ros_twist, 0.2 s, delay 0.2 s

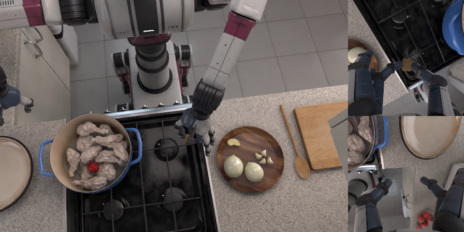R 390 -460 228, 2 -21 -98, 9 -97 21, 64, tips 0 -42 145, 23 103 129, 0 40 147, -23 103 129. L 533 87 155, 22 -21 -95, -54 -84 7, 17, tips 0 20 144, 23 -78 145, 0 -14 146, -23 -79 145. Camera 792 -1 1100, -34 5 -94, 14 99 0

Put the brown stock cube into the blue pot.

right_twist: {linear: {x: 0.000, y: 0.000, z: 0.000}, angular: {x: 0.00, y: 0.00, z: 0.00}}
right_gripper: {position: 0.065}
right_thumb: {thumb_x: 0.000, thumb_y: 0.000, thumb_z: 0.000}
right_index: {index_x: 0.000, index_y: 0.000, index_z: 0.000}
right_middle: {middle_x: 0.000, middle_y: 0.000, middle_z: 0.000}
right_ring: {ring_x: 0.000, ring_y: 0.000, ring_z: 0.000}
left_twist: {linear: {x: -0.006, y: -0.149, z: 0.006}, angular: {x: -0.01, y: -0.17, z: -0.70}}
left_gripper: {position: 0.002}
left_thumb: {thumb_x: 0.000, thumb_y: 0.000, thumb_z: 0.000}
left_index: {index_x: 0.000, index_y: 0.000, index_z: 0.000}
left_middle: {middle_x: 0.000, middle_y: 0.000, middle_z: 0.000}
left_ring: {ring_x: 0.000, ring_y: 0.000, ring_z: 0.000}
